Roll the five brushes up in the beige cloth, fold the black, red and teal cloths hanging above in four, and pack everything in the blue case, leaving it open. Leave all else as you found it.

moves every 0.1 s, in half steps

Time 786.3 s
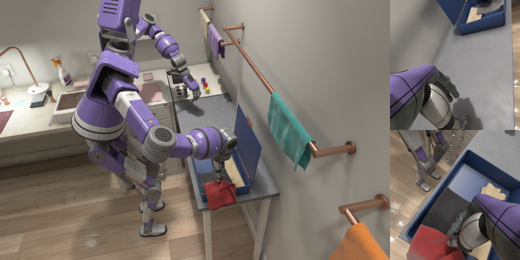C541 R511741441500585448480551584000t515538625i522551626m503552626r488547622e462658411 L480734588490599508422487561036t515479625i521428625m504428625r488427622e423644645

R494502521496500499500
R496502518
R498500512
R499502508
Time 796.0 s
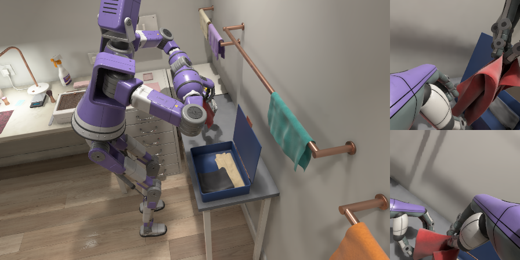C541 R502694526500600500597500525000t514538625i522551626m503552626r488547622e488663446 L501724535489558419401500513039t515480624i521426625m504426625r488425622e446661631

Li500505500m500505500r500505500
Lt500496500i500505500m500505500r500505500
Lt500496500i500505500m500505500r500505500
Li500505500m500505500r500505500
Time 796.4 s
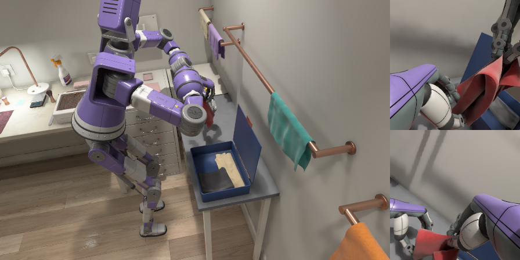C541 R502694526500600500597500525000t514538625i522551626m503552626r488547622e488663446 L501724535489558419401500513027t515475624i521433625m504433625r488432622e446661631

Lt500497500i500505500m500505500r500505500
Lt500496500i500505500m500505500r500505500
Li500505500m500505500r500505500
Lt500496500i500505500m500505500r500505500
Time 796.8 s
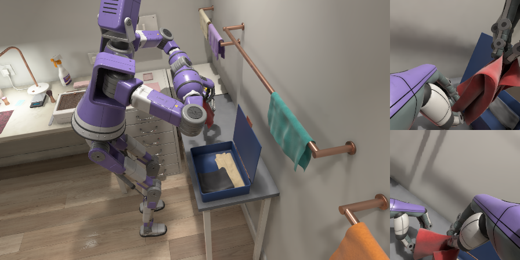C541 R502694526500600500597500525000t514538625i522551626m503552626r488547622e488663446 L501724535489558419401500513017t515471624i521439625m504439625r488439622e446661631

Lt500496500i500505500m500505500r500505500
Lt500496500i500505500m500505500r500505500
Lt499496500i500506500m500505500r500505500
Lt499496500i500506500m500505500r500505500
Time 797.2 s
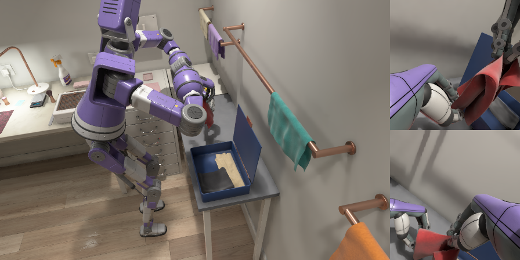C541 R502694526500600500597500525000t514538625i522551626m503552626r488547622e488663446 L501724535489558419401500513005t515466624i521446626m504446625r488445622e446661631

Lt500496500i500506500m500505500r500505500
Lt500495500i500506499m500505500r500505500
Lt500495500i500505499m500505500r500505500
Lt500494500m500505500
